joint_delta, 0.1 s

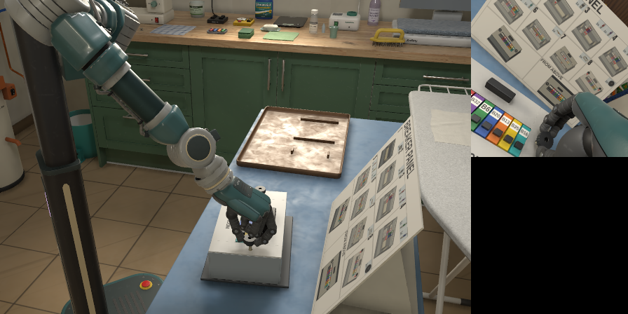R joints 53 128 -106 108 -117 6 -135, 166 -622 110, 0 0 -100, 81 -59 0, 17, tips 15 29 124, 24 61 126, 6 62 125, -11 42 56, -22 41 51. Torso joints 793. Base. Camera -200 -1265 695, 41 78 -48, 88 -47 -1

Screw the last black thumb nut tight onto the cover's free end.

R536496479497482515501485t503519494i498488496m500493497r500500500l500500500 B500500500
